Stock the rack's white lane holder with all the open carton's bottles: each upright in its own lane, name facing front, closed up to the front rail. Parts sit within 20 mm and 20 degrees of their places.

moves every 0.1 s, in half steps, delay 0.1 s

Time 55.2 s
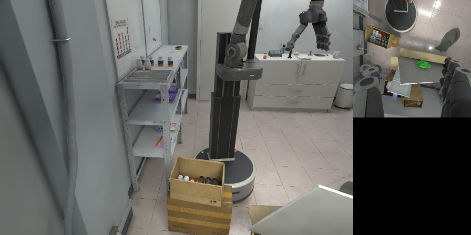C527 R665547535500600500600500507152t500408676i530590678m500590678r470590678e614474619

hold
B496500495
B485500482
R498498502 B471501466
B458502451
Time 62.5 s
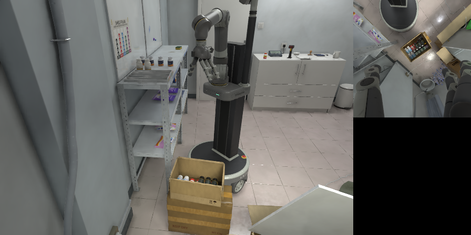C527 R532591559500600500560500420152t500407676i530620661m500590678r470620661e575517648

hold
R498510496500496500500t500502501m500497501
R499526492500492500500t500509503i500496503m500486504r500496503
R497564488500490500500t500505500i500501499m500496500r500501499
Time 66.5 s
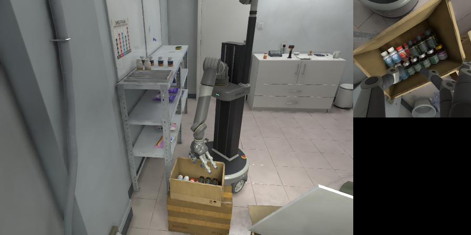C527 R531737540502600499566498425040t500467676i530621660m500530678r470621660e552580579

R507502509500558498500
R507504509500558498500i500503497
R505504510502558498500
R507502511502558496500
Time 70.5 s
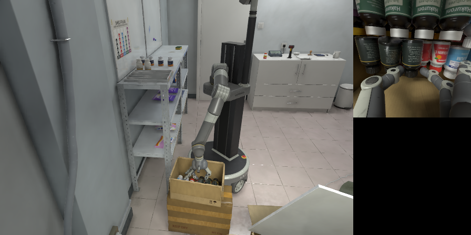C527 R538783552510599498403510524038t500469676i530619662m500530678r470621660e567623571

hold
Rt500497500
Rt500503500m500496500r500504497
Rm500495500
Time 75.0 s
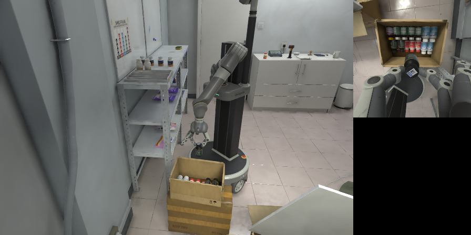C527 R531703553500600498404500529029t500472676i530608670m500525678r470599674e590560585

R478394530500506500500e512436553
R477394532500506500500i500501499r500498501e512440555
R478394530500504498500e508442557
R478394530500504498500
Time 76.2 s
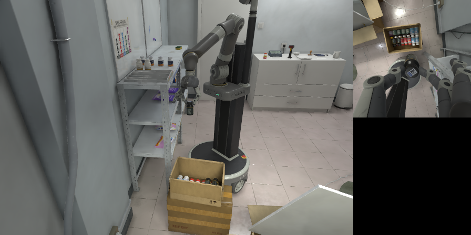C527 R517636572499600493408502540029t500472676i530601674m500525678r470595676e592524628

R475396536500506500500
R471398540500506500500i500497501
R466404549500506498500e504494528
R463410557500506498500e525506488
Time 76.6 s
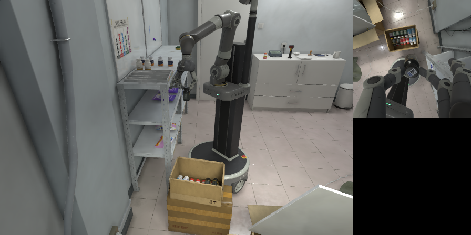C527 R512614580499600492410502544029t500472676i530598675m500525678r470595676e589518644

R459414561e527512464
R455418567500504500500e508508475
R450426572500506498500e484496505
R450434578500506498500e473494510
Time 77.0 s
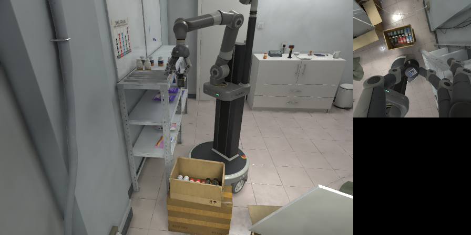C527 R503592594499600490412503548029t500472676i530596676m500525678r470595676e594520640

R443452584500506500500e469494510
R441470586500506500500
R439484591500506500500
R438494595500506500500
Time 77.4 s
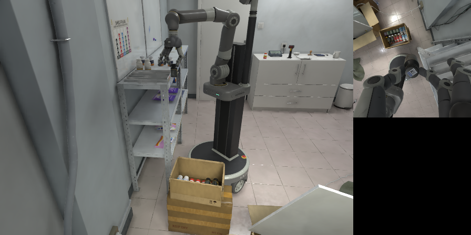C527 R491582612499599489415504552029t500472676i530596676m500525678r470595676e587518644

R443500586498504500500e449490564
R450504574e452492568
R461510559500502500500e466496553
R475514538e479498536
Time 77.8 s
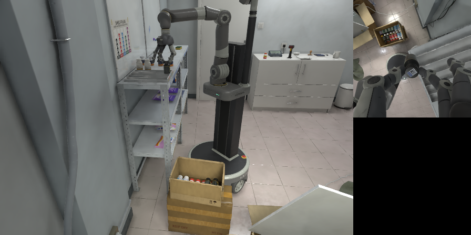C527 R478582631499599488416506554029t500472676i530596676m500525678r470595676e576516657

R489510517e491500515
hold
hold
hold
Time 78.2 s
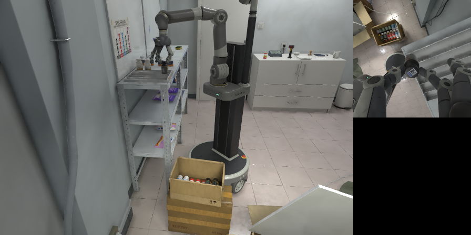C527 R475584636499599488417506555029t500472676i530596676m500525678r470595676e572516662

hold
hold
hold
R498512506498502502500
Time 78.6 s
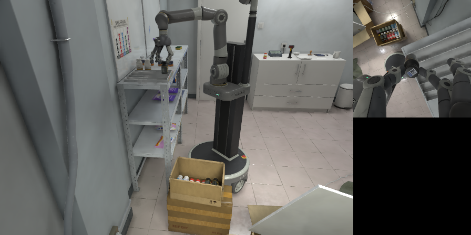C527 R475584636499599488417505555029t500472676i530596676m500525678r470595676e573516662

R495526512496502504500e509500489
R495534512496500504500e507500493
R498532506e504500494
R500526502e502500498
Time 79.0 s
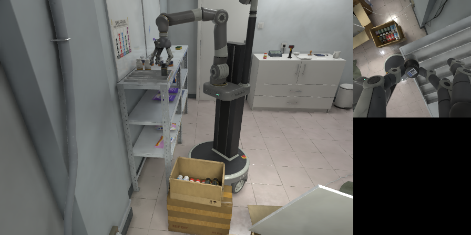C527 R474588638497599486417505555029t500472676i530596676m500525678r470595676e574516661

R500520500e502500498
R501516508e504500496
R501512512e504500496
R502514502506500500500e498500504
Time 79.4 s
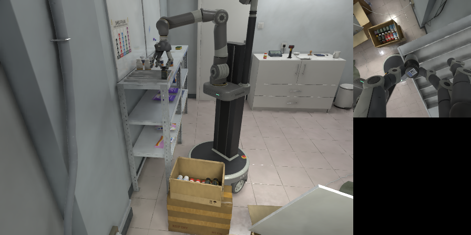C527 R474594639497599486417505555029t500472676i530596676m500525678r470595676e574516660

R501516492514500499500
R502516478520500498500
R500514474524500496500
R498510480520500498500
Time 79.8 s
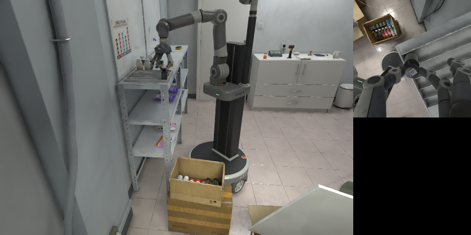C527 R474597638498600495417501556029t500472676i530596676m500525678r470595676e571516665

R497506488510500501500
R500502494504500500500
hold
hold
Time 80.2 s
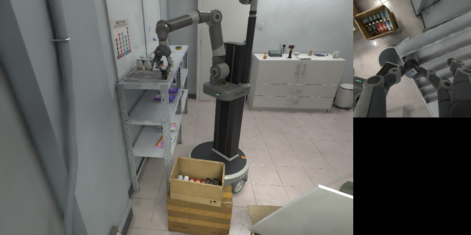C527 R474598635498600505417496556029t500472676i530596676m500525678r470595676e564517672

hold
hold
Rt500506498i500499500m500492498
Rt500502499m500497499
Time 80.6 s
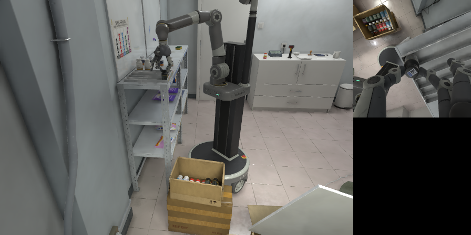C527 R474598635499600505417496556029t500472676i530596676m500525678r470595676e564517672

Rt500499500i500501500m500501500
Rt500498500i500501500m500502500
Rt500496500m500503500
Rt500496500m500503500
hold
Ri500514492m500502500r500515492
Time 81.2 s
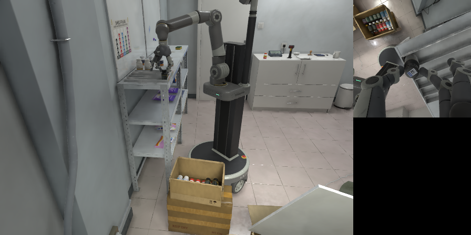C527 R474599635499600505417496556037t500468676i530596676m500529678r470595676e564517672

R500496500i500518489r500517491
R500474500i500522486r500520487
R504450496i500516488r500516489
R520444478500498500500i500511492r500513490
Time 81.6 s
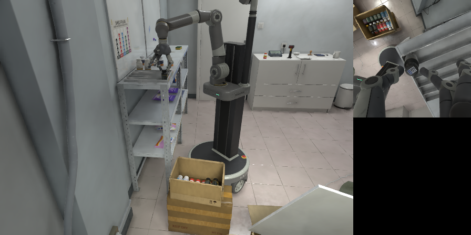C527 R474595635499600505417496556039t500467676i530616664m500530678r470613666e565517671

R538452455500496498500i500506495
R558474428500494498500i500503497r500503497
R572496407498492496500r500504496e563500417
R577508396498490496500i500504496e551504440
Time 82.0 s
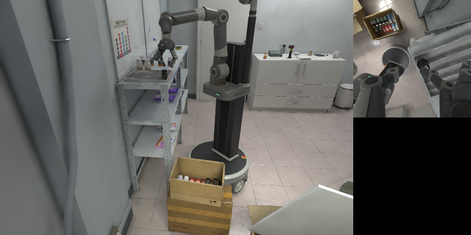C527 R483587623499600504415497553040t500467676i530621660m500530678r470621661e574516660

R572514397498490496500i500505496e537504461
R570532405498492498500e530506470
R571552411498492498500i500504496e528506476
R571568419498490496500i500501499
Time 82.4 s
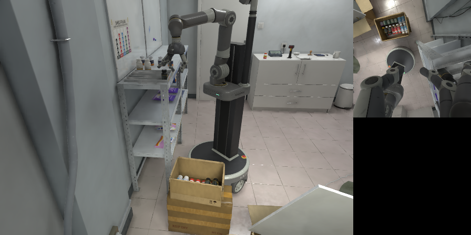C527 R498590603501600504412499547040t500467676i530623658m500530678r470621660e583517649

R566580429498490496500
R557592438496492498500
R551600444496492498500
R544608453496492498500
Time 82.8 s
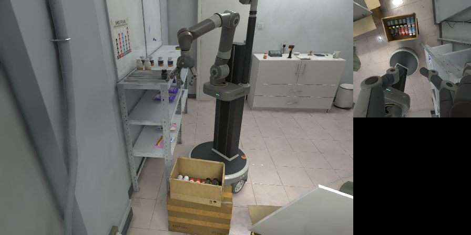C527 R514611586503600504408501540040t500467676i530625657m500530678r470621660e588519642

R535614463496492500500
R533616467496490500500
R533616467496490500500
R533618467496492500500e512534431
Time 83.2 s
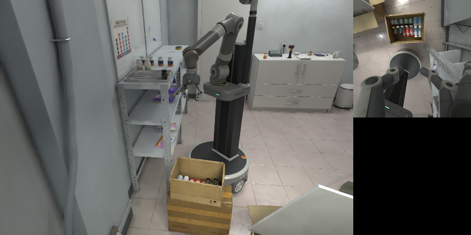C527 R523636577505600503406504533040t500467676i530625657m500530678r470621660e592524629

R533618467494492500500e510540431
R533618467494492500500e506542430
R533616468496492500500e499546432
R531616466496492500500e497550434
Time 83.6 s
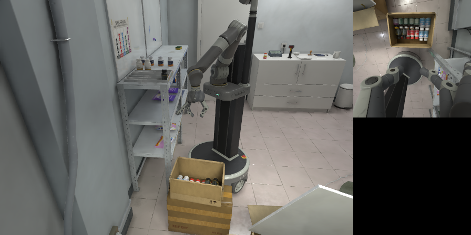C527 R530662569506600502404506527040t500467676i530625657m500530678r470621660e593533612

R531616466496492500500e495558433
R531616464494492500500e493560435
R531616464494492500500
R531618464496492500500
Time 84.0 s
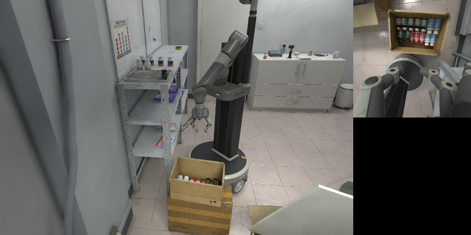C527 R537685563507600502403507522040t500467676i530625657m500530678r470621660e592546596

R531616464496494500500
R531616464496494500500
R531616464494492500500e490582451
R531616464494492500500e490588455
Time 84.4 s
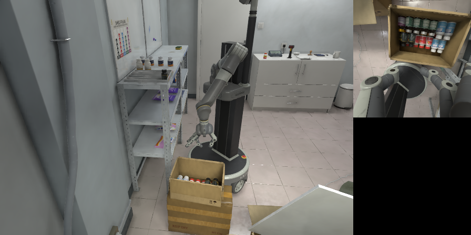C527 R545714554509600501402508516040t500467676i530625657m500530678r470621660e590563583

R529614466496494500500e487588461
R520608476496496500500e483586467
R511602485496496500500e480582472
R505594490e480576478
